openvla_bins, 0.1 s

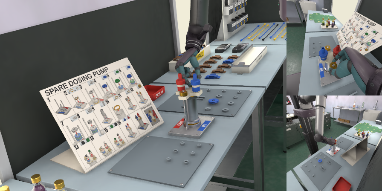R 188 -48 1315, 31 94 -13, -90 25 -36, 12, tips 17 27 124, 16 63 125, 6 45 63, -10 43 56, -22 42 51. Base. Camera 1369, -13 -94 -32

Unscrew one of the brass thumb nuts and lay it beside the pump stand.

128 128 128 128 128 128 0 128 129 128 128 127 128 128 128 128 128 128 128 128 128 128 128 128 128
